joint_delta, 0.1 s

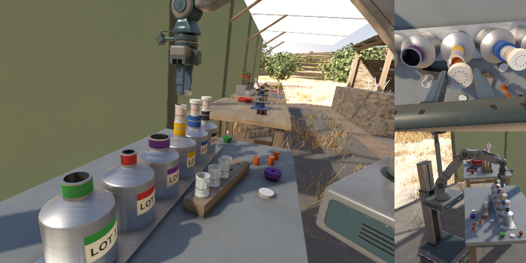R joints -32 36 -6 75 3 69 -9, 580 287 281, 0 0 -100, 59 -81 0, 42. Torso joints 518. Base. Camera 16 622 338, 79 -55 -27, -56 -83 6

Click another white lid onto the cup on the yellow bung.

R494507502493501497508488 B500500500
